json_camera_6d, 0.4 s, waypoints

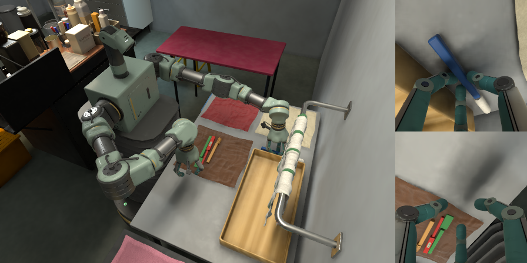R -36 158 1065, 4 68 73, -91 -27 31, 49, tips 0 -33 147, 28 16 147, -28 17 147. L 376 100 1213, 15 80 59, 45 -58 68, 15, tips 0 19 147, 11 -8 146, -12 -8 146. Base. Camera 1769, -4 -68 -73
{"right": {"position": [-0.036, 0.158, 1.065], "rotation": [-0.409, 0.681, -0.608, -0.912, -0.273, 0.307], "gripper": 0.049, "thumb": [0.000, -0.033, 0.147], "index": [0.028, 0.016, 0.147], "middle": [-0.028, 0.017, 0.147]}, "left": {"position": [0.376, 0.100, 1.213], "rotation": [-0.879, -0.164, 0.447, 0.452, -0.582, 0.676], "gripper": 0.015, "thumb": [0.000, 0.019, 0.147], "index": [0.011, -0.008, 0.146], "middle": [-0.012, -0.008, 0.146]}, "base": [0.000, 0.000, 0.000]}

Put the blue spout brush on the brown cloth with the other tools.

{"right": {"position": [-0.036, 0.158, 1.065], "rotation": [-0.409, 0.680, -0.608, -0.912, -0.273, 0.307], "gripper": 0.050, "thumb": [0.000, -0.033, 0.147], "index": [0.028, 0.016, 0.147], "middle": [-0.029, 0.017, 0.147]}, "left": {"position": [0.374, 0.083, 1.202], "rotation": [-0.879, -0.165, 0.447, 0.452, -0.582, 0.676], "gripper": 0.000, "thumb": [0.000, 0.000, 0.137], "index": [-0.003, 0.004, 0.135], "middle": [0.004, 0.004, 0.135]}, "base": [0.000, 0.000, 0.000]}
